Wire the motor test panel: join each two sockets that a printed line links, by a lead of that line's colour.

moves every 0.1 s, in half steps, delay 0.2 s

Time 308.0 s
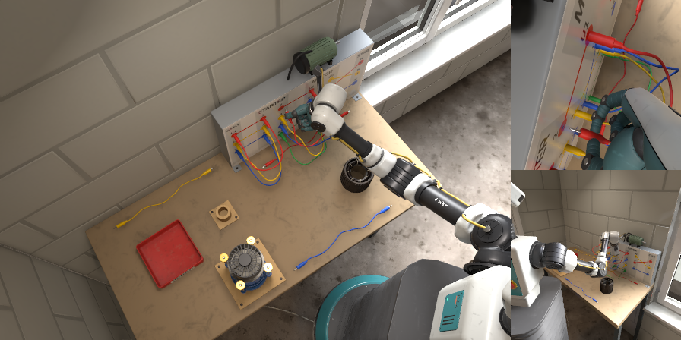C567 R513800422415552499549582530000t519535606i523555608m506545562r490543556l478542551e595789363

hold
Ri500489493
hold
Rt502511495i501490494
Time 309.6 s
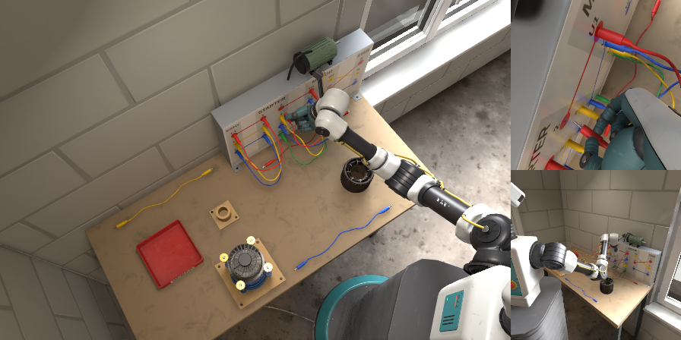C567 R512800421412547496541581542000t522535606i519555608m506545562r490543556l478542551e599792363

hold
hold
R496496498496504498500
R493498501496506496500
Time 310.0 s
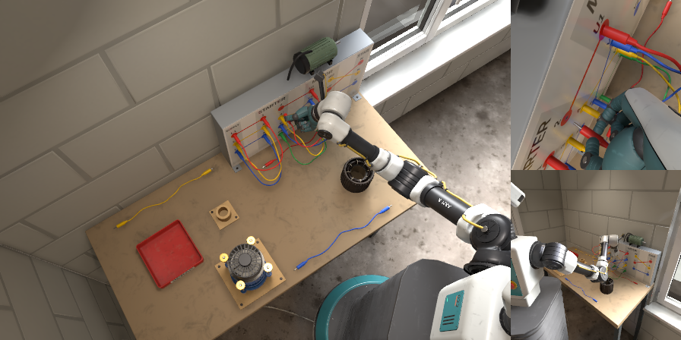C567 R512800421411545495537581546000t521535606i519555608m506545562r490543556l478542551e601793362

R491498504496506496500
R492498507t499510496i502489493
R496496509
R498496508
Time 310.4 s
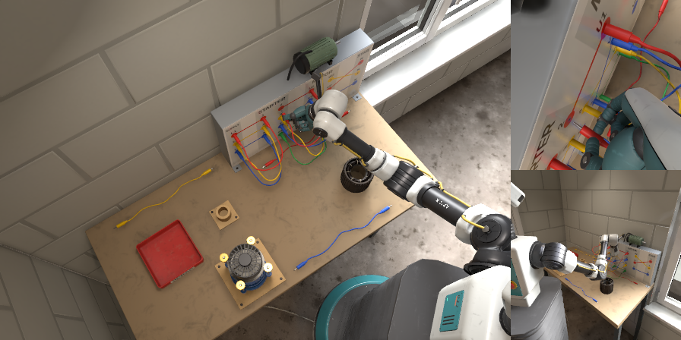C567 R510800422412546497541581542000t521535606i519556608m506545562r490543556l478542551e598792362

R502492505t501510494i498488491
R504490504
R505492503
R505492503t503511495i502490494
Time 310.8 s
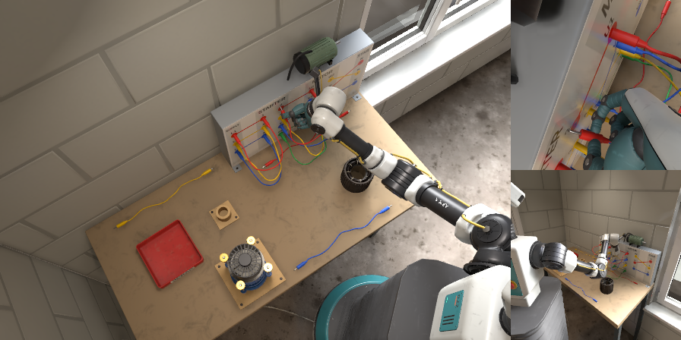C567 R510800424412546497541581542000t517535606i520555608m506545562r490543556l478542551e596790362

R505492503
R504494502
hold
hold
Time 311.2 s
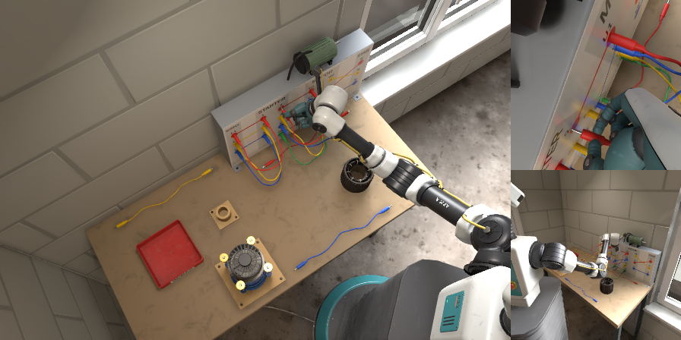C567 R511799424412547497541581542001t517535606i519555608m506545562r490543556l478542551e596790363

hold
R503496495
R506496487
R507498481
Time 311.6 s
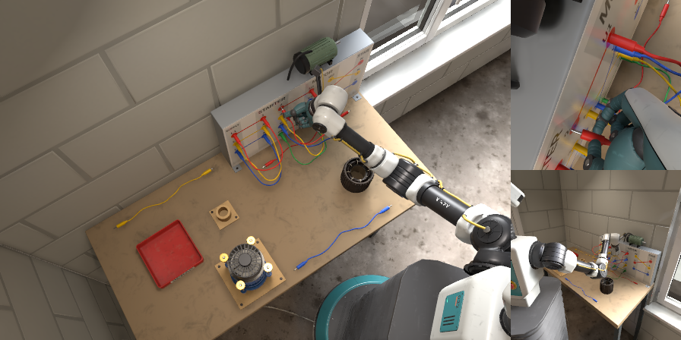C567 R511799424412547497541581542001t517535606i519555608m506545562r490543556l478542551e597790363

R506498479
R504498484
hold
R500496496
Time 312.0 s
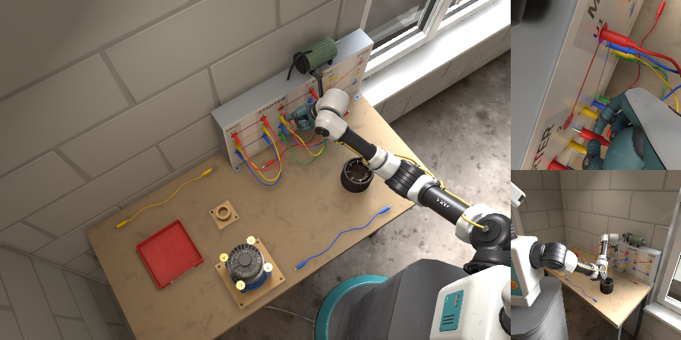C567 R512800422412547497541581542000t519535606i519555608m506545562r490543556l478542551e599792362

hold
hold
R502496496496502498500
R502496496493506496500
R499496497487512494500
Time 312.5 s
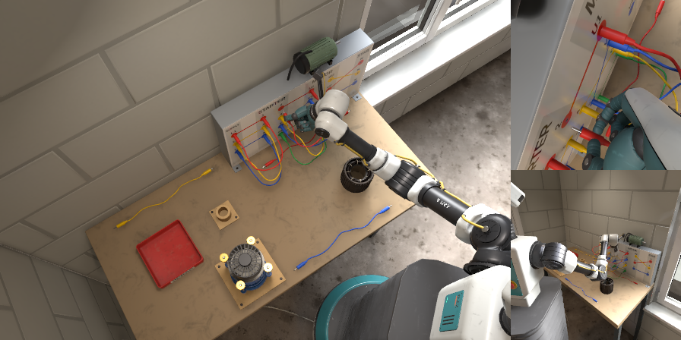C567 R512800421412547497541581542000t519535606i519555608m506545562r490543556l478542551e599792362

R497498496487514491500
R497498496488512492500
R499498497490510493500
R501496498
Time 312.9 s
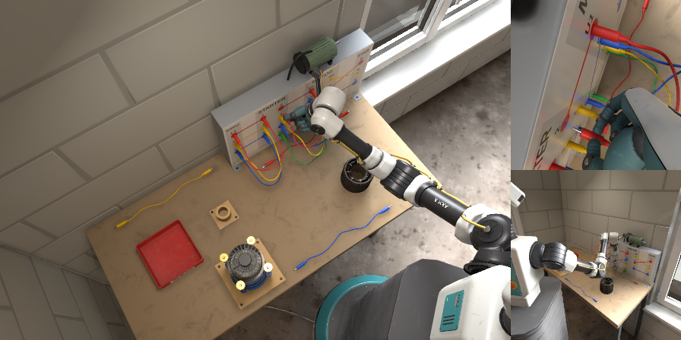C567 R512800421414551499548582532000t519535606i519555608m506545562r490543556l478542551e595790362

hold
hold
R500498500500502500500
R496498503
R496498504
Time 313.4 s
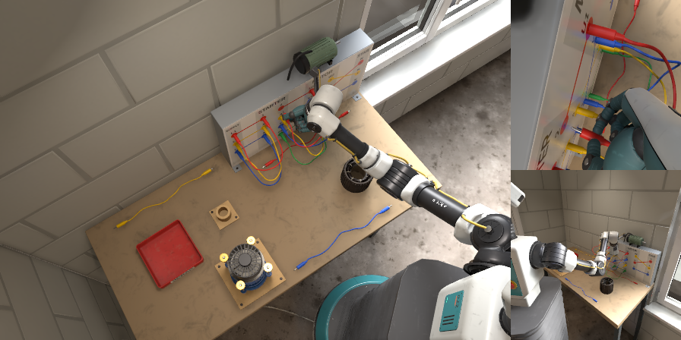C567 R512801421415553501551582527000t519535606i519555608m506545562r490543556l478542551e592788361

R496496504500500500500
R497496505
R496494507
R499494506
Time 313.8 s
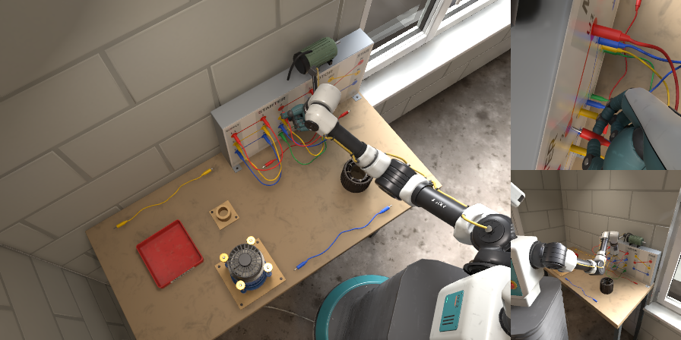C567 R510801423415553501551582527000t519535606i519555608m506545562r490543556l478542551e590787361

R503492504
R507490504
R509490504
R507490504
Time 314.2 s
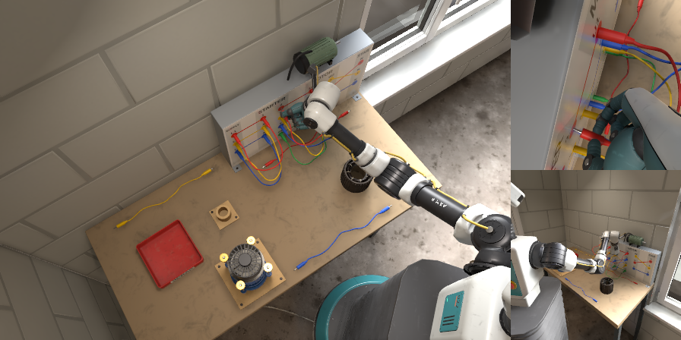C567 R510800424415553501551582527000t518535606i519555608m506545562r490543556l478542551e589786362

hold
hold
hold
hold
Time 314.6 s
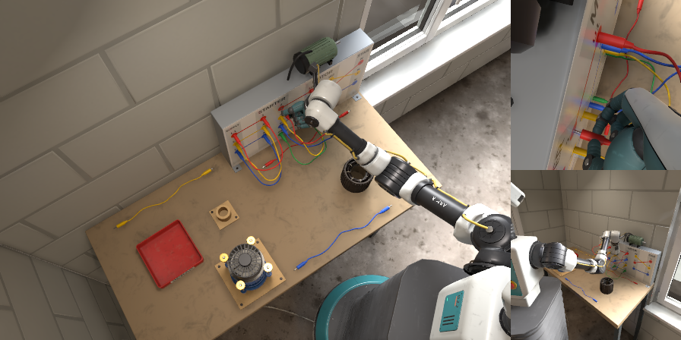C567 R511800425415553501551582527001t518535606i519555608m506545562r490543556l478542551e590786362

R501494503500502500500t503518490i503483488m500500501r500499501l501500501
R500496504t505526482i506477480
R497494510500502500500t505527481i506476479
R495494513t505528480i506475478r500501499
R495494515l500500499
R494494517i507474478
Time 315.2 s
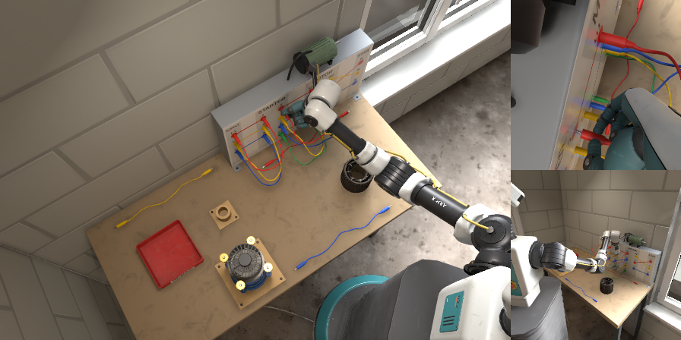C567 R510800425415553501551582526000t518535606i519555608m506545563r490542557l479542552e589785362

R493492519
R493492519
R495492513
hold
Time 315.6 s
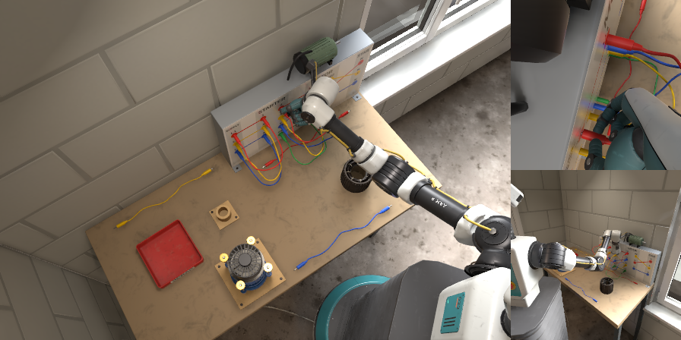C567 R509799427415553501552582526000t516536606i519556608m506545563r490543556l478542551e586782363

R498496508
R501498503
R502498501
hold
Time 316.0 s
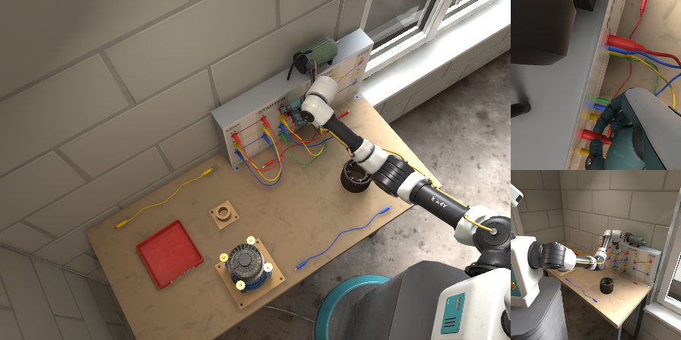C567 R509799427415553501551582525000t516536606i519556608m506545563r490543556l478542551e586782363

hold
Rt504522486i505479485
R502496501t501508496i501492496
R503496499t500499500i500501500
Rt500497500i500503500
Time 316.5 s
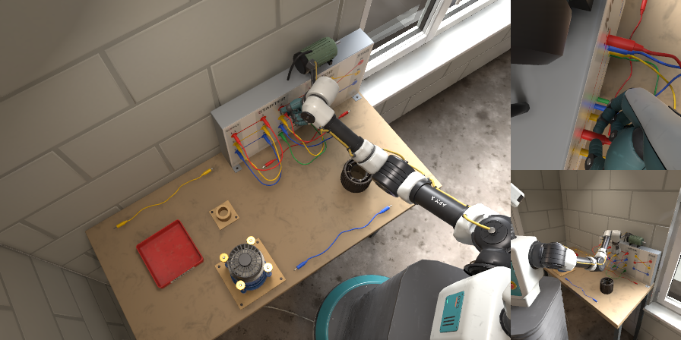C567 R509799427415553501551582526000t516536606i519556608m506545563r490543556l478542551e587783363

R502498496t500495500i499505499
Rt501491500i499510499m500499505r500498504l500499504
Rt501491500i499508500m500500506r500499503l500499503
Rt501498500i499504500m500500506r500498506l501498505
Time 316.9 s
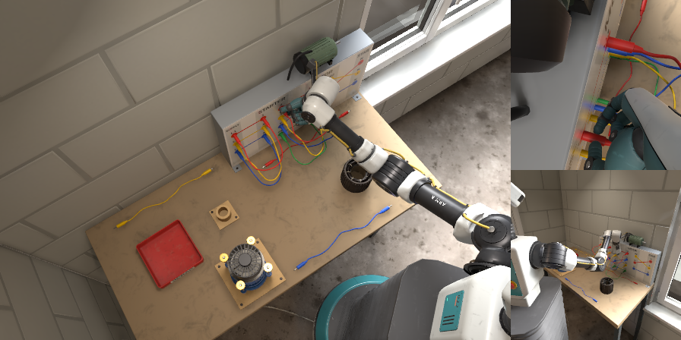C567 R510800428415553502552582526005t516532606i518559608m506545563r490543556l478542551e587783363

Rt501502500m500500505r500499504l500500503
Ri500499500m500499505r500500504l500500503
Rr500500502l500500502
R507492495t500501500r500500502
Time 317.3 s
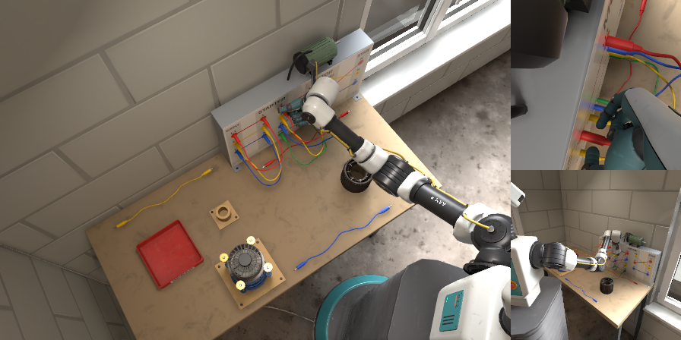C567 R510800427415553502551582526014t517527607i517566608m506545571r490541562l478540556e588783363

R516488490l500500501
R528484485r500500502l500500501
R539480480
R547470470502498501500r500499501
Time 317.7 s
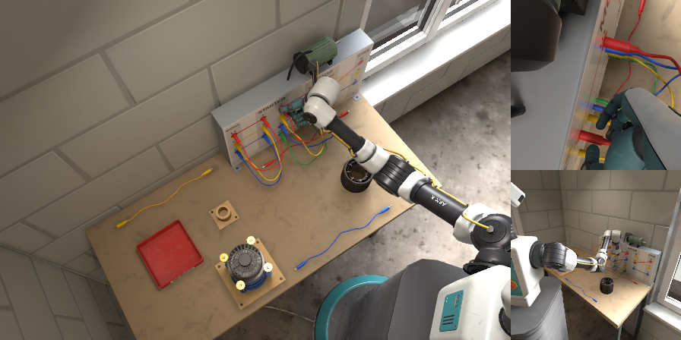C567 R511799427415553502551582526011t517528606i517565608m506544574r490541564l478540558e589784363

R549464460503496504500l501499501
R548456446506490505500
R540452433511486505500
R531456424519478507500
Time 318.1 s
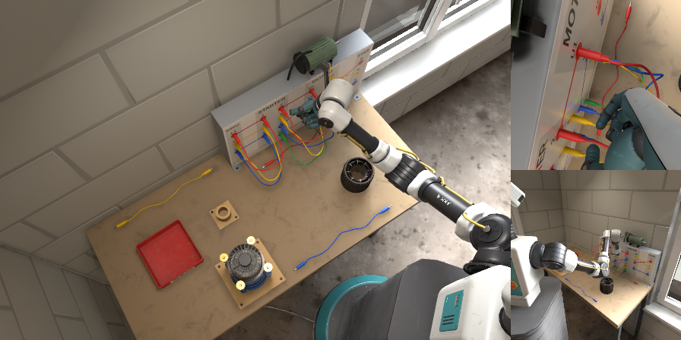C567 R519794421415552502550582527011t517529606i517565608m506544574r490540566l478540559e600788366

R523464420526472506500
R515476420531466505500
R512484423536460505500
R508492430537462503500
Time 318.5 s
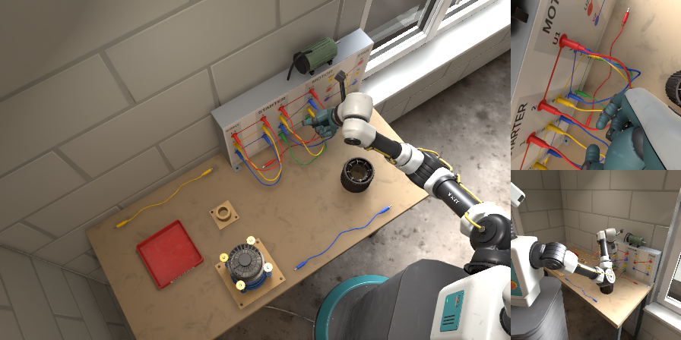C567 R527786407413548496542580543011t517529606i517565608m506544574r490540566l479539559e615791369

R507492441532466503500
R503494454524474501500
R502496470515484501500
R499498484508492502500
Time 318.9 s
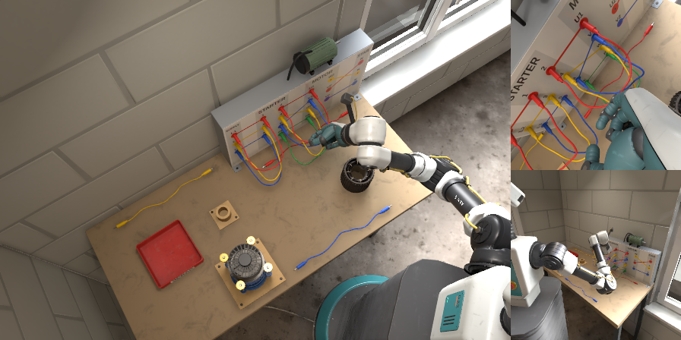C567 R529784393414549486526566570011t517528606i517565608m506544574r490540566l479539559e625795367

hold
hold
hold
hold
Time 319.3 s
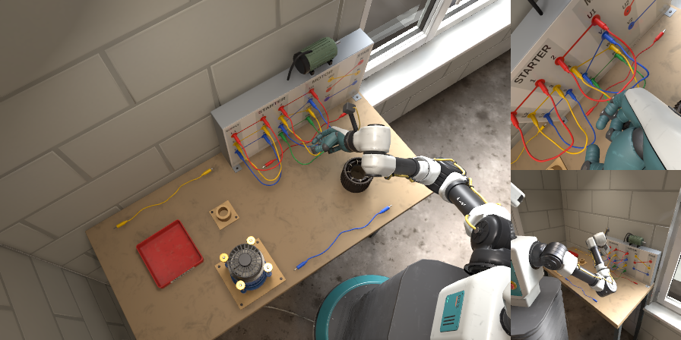C567 R529784389415549483520561577011t517528606i517565608m506544574r490540566l479539559e628796366

hold
R497496496
R495498497
hold
hold
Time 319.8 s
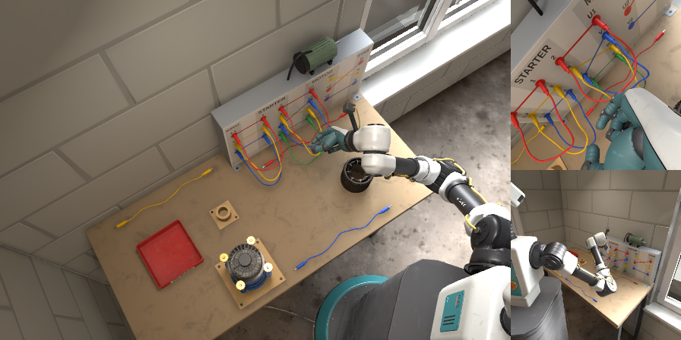C567 R529784389415549483520561577011t517528606i517565608m506544574r490540566l479539559e627796366

hold
B500499499
B498494490
B494486474
B489478457
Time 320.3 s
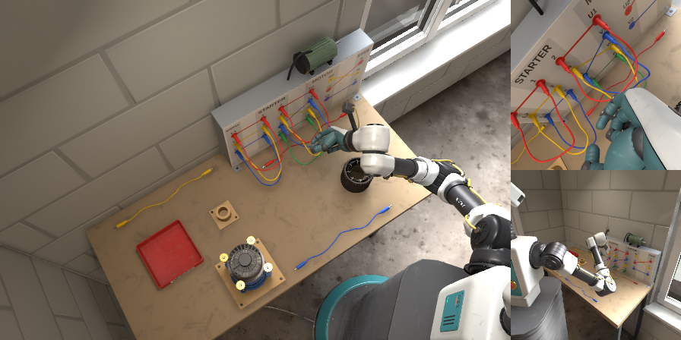C567 R529784390415549483520561577011t517528606i517565608m506544574r490540566l479539559e627796366

R512496504500500500500 B487472448
B486471446
B488475452
B492482466
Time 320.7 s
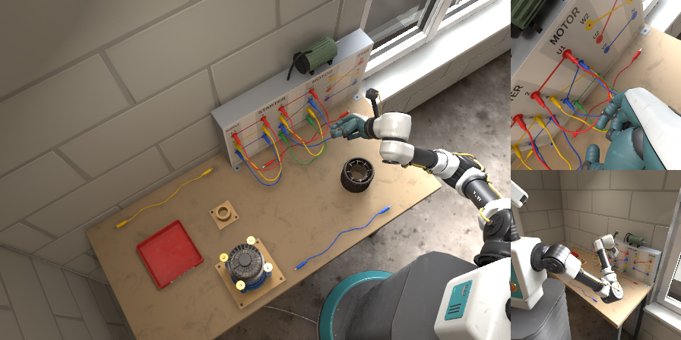C567 R550784404413549493528561574011t517528606i517565608m506544574r490540566l479539559e646795371

B497492484
hold
hold
hold
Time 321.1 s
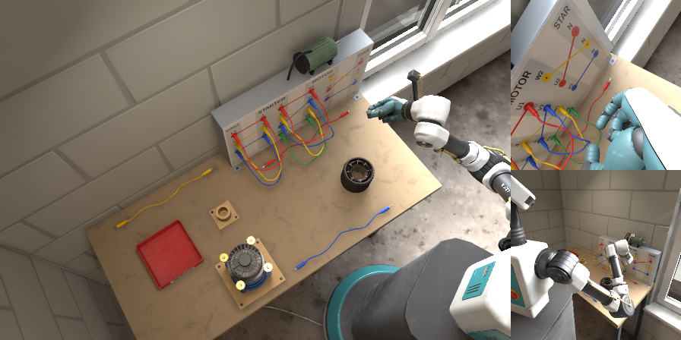C567 R574784417413549502536561571011t517529606i517565608m506544574r490540566l479539559e661797372

hold
hold
hold
hold
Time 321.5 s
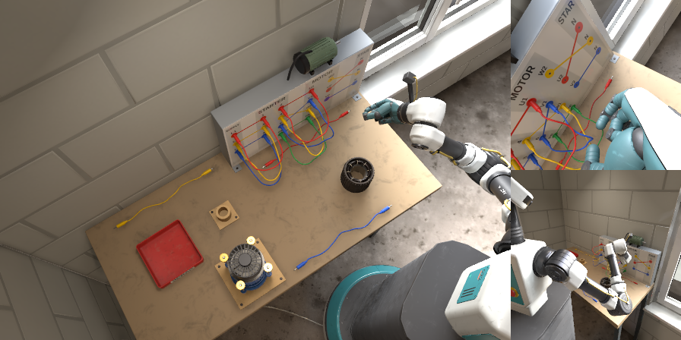C567 R571784416413550502536561571011t517529606i517565608m506544574r490540566l479539559e662796372

hold
hold
hold
R502502510504496497500
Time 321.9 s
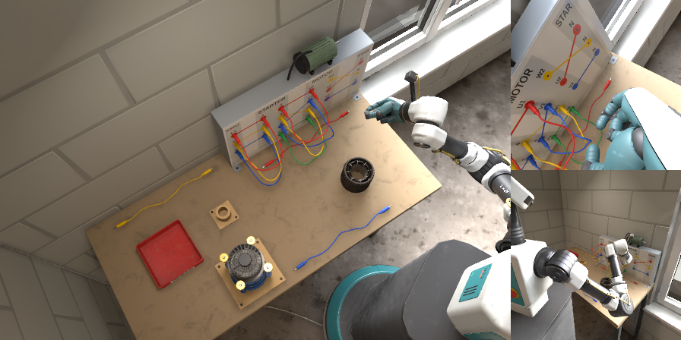C567 R572784417413549502536561571011t517529606i517565608m506544574r490540566l479539559e662796372

R506506523510492494500
R512514544520484488500
R513524558529476483500
R514542570535470480500
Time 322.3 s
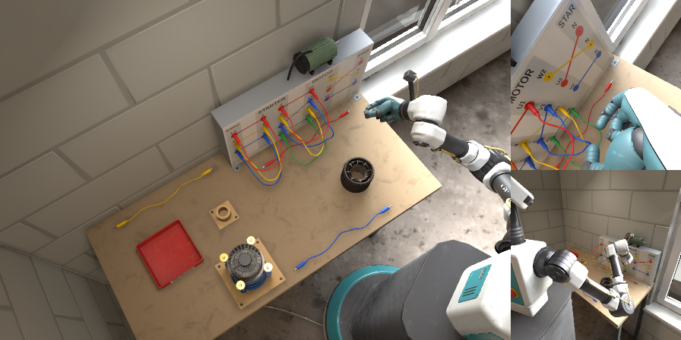C567 R573785419414551501535558574011t517529606i517565608m506544574r490540566l479539559e664795373

R513560572536466478500
R509580567537462476500
R503596562535462475500
R498606553531464473500
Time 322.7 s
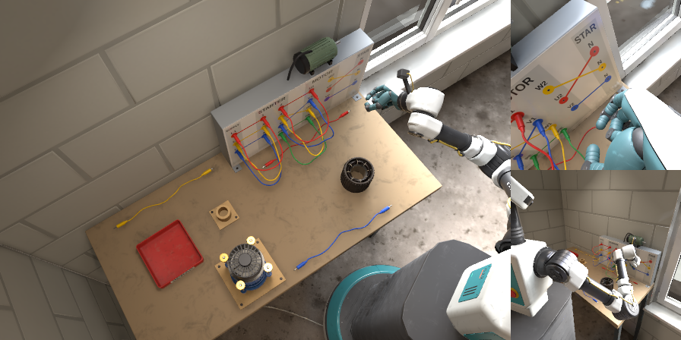C567 R576794432422562497525536590011t517528606i517565608m506544574r490540566l479539559e670792374

R496612547530464468500
R494612539527466464500
R491612536522470464500
R488604532517474471500
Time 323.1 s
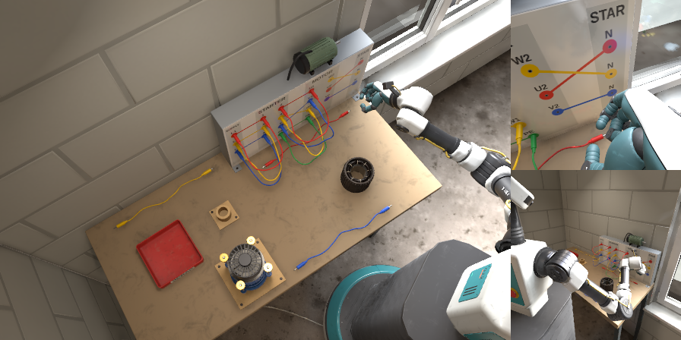C567 R577816444437578493503512599011t517529606i517565608m506544574r490540566l479539559e664799369

R486594529513480478500
R486574524509488487500
R485558517503494495500
R487536512
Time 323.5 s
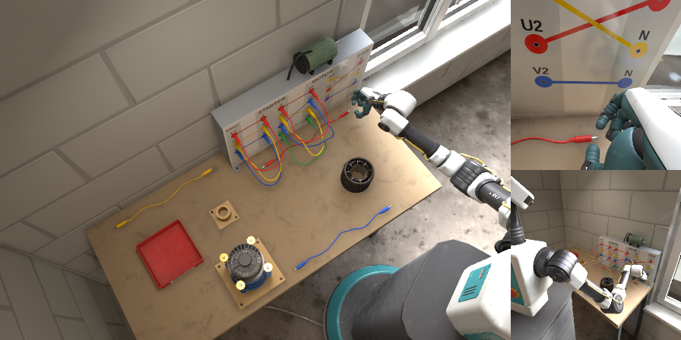C567 R576838452456590493485500599011t517529606i517565608m506544574r490540566l479539559e650803366

R491520504500498500500
R497506501
R499498497500500500500
hold
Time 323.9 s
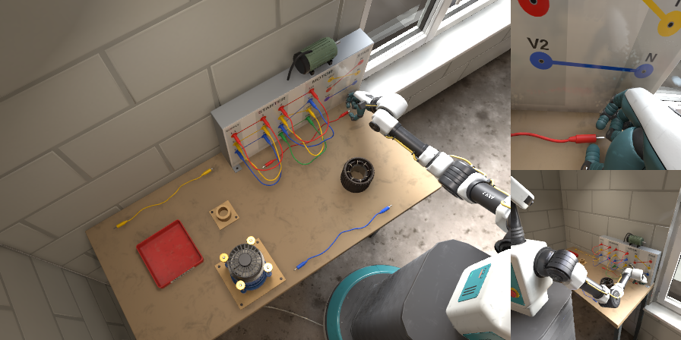C567 R573848455459591493482500598011t517528606i517565608m506544574r490540566l479539559e642803366

hold
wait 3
R502496496
R504494497
hold
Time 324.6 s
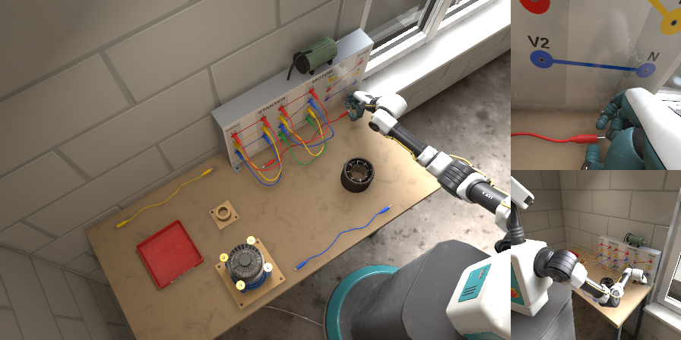C567 R573848455459591493482500598011t517528606i517565608m506544574r490540566l479539559e642803366

hold
hold
R497500496
R495506497
R491514500
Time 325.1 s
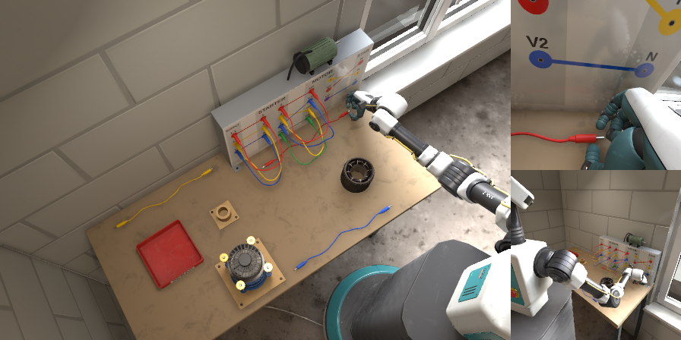C567 R574848455459591493482500598011t517528606i517565608m506544574r490540566l479539559e642803366

R491520500
R492524498
R493520496
R496514496
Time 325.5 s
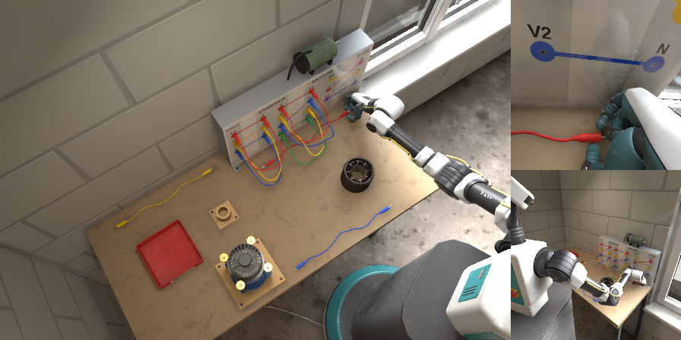C567 R572852456459591492482500598011t517528606i517565608m506544574r490540566l479539559e639802366

R497508496499500502500
R499502497
hold
hold
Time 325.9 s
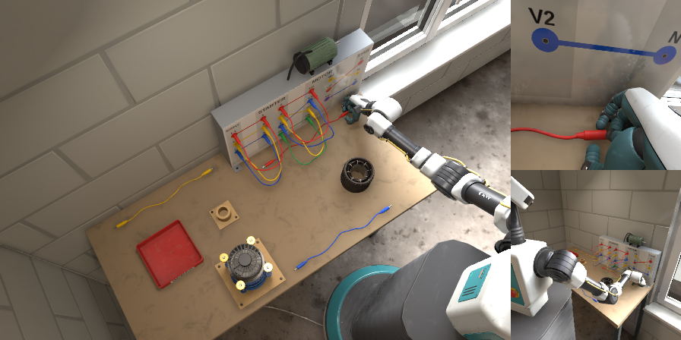C567 R571855456458590492482500598011t517528606i517565608m506544574r490540566l479539559e637802365

Rt500505500i501495500
hold
Ri501495500
R502500496i500495500
Ri500495500
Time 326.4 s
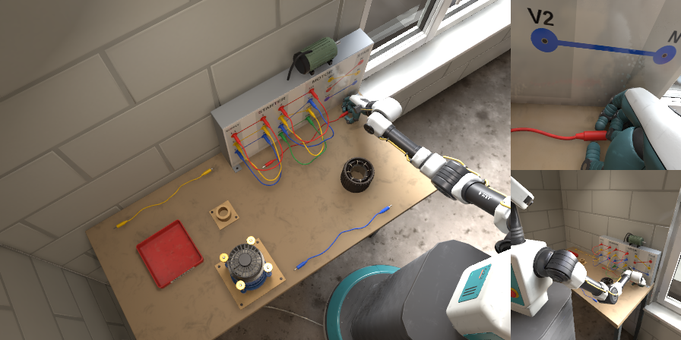C567 R571855456458590492482500598006t518532606i518562608m506544574r490540566l479539559e636802366

Ri500498500
Rt500502498i501497498r500500499l500500499
Rt500507496i501494496m500500497r500500497l500500498
Rt501510495i502491495l501500497
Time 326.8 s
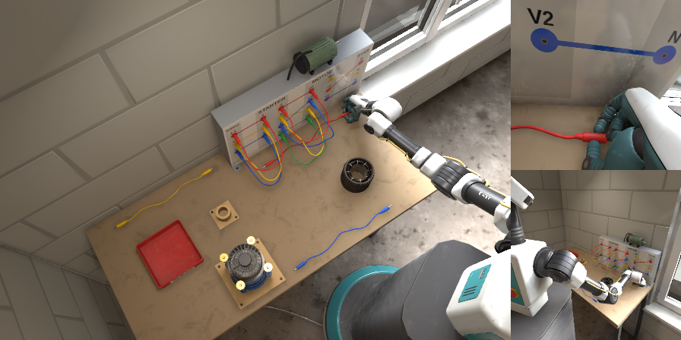C567 R571855456458590492482500598003t518533606i518558608m506544574r490540566l479539559e636802366

Rm500500497r500500497
R502494496t501510496i502490496m500500497r500500497l501501497
R503486495t500511495m500500497
R512478495503504499500t500509496i500492497m500500497r500500497l500500498
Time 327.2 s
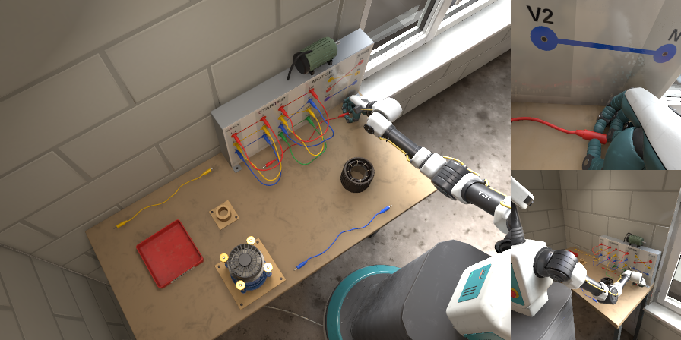C567 R571855456458590492482500598000t518535605i520556606m506544571r491540563l479539557e636802366

R527468496503510499500t500506497i498495498m500500497r499500497l500500498
R547466499505520498500t501505497i499496498m500500497l500500498
R570468508508530497500i500496498m500500497r500501498l500501498
R585474514510538498500m500500497
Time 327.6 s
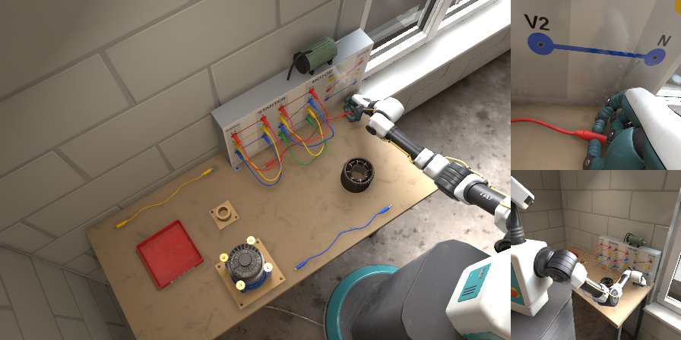C567 R573852455458591494485500599000t518534606i520556608m506544567r490540559l479540554e640804365

R594478518511542496500t500507496i500494497m500501498r500501499l500501499
R597480517511544496500t500508496i501493497r499501499
R600478515513548497500t501509495i502492496l500501499
R602472506512550499500t501510495i502491495r500501499
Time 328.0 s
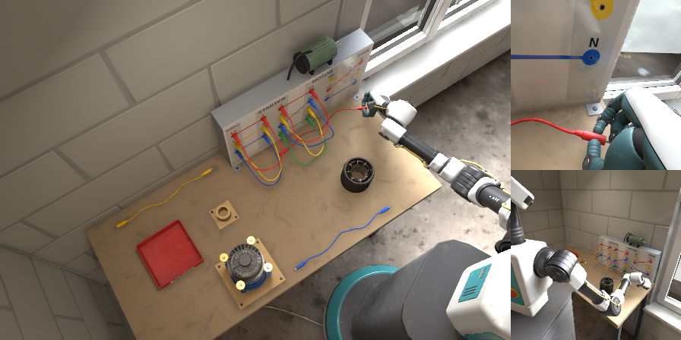C567 R590847459461591510509493599001t518534606i519556608m506544563r490541557l479541552e653806363

R602468498510552498500t501511494i502490494r500502499
R602462493510552498500
R600460488510554498500t501513493i501489494
R589454482511550501500
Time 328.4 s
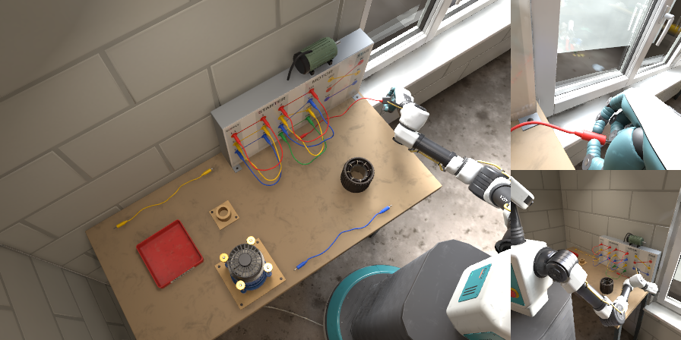C567 R611842462469590529542486589001t518534606i520555608m506545563r490542556l478542551e667805362

R572444478514542503500
R546428467518530505500
R517414457523518507500
R496402451527510509500
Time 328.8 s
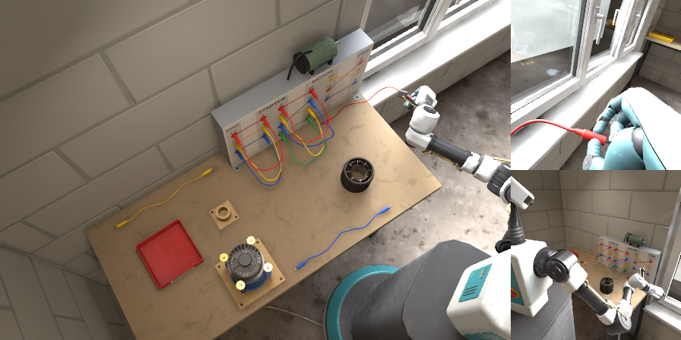C567 R630833459481587546570479569000t518535606i519555608m506545563r490543556l478542551e678800363

R482396446529506510500
R477392444530504511500
R475392443531502509500
R473394446529502510500
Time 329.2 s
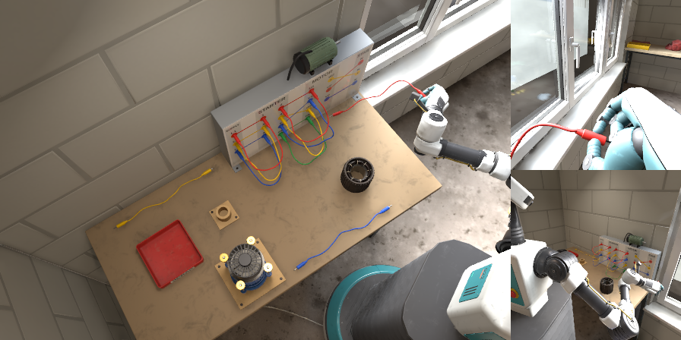C567 R631814451481575563577472557000t518535606i519555608m506545563r490543556l478542551e688793364

R470396449526500511500
R466396452523498512500
R463398454519498512500
R459400457513496513500
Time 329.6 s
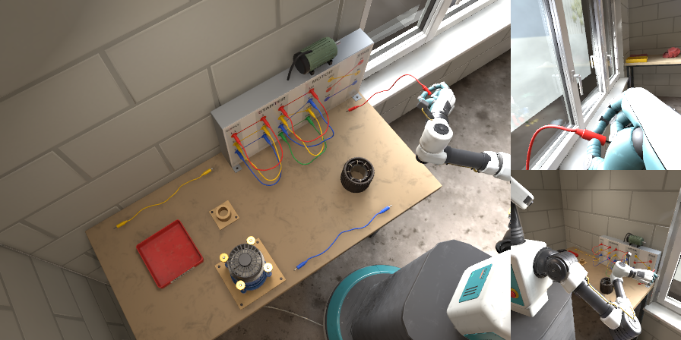C567 R626792440476559577580467550000t518535606i519555608m506545563r490543556l478542551e689792364

R456402458511494514500
R456400458511494514500
R455400460511494514500
R457406461512494513500
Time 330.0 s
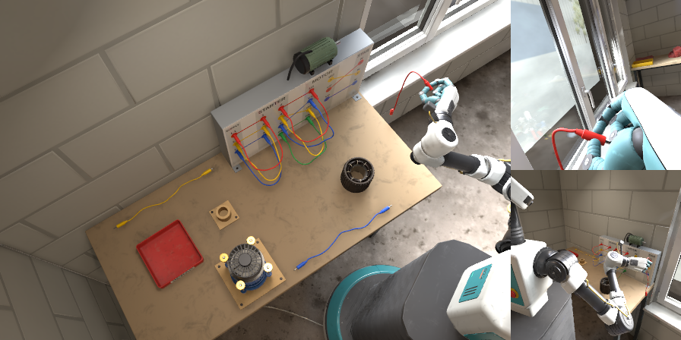C567 R619771432469549582582470549000t518535606i519555608m506545563r490543556l478542551e676800364

R460414464510496512500
R470430471509496509500
R479452478505498507500
R490472488504498504500
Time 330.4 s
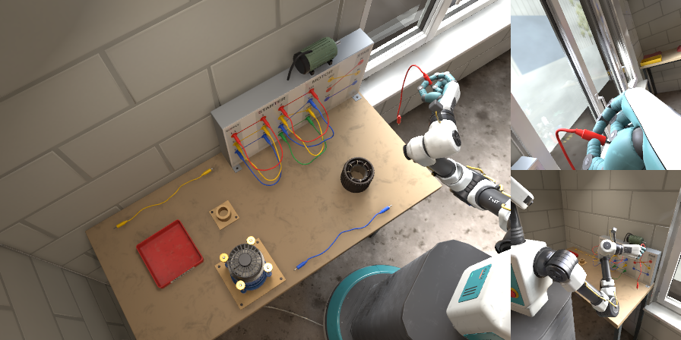C567 R610752424462540584583474550000t518535606i519555608m506545563r490543556l478542551e648808361

R496488494
Rt501511495i502491495
Rt501507497i501494497
Rt501506497i501495497
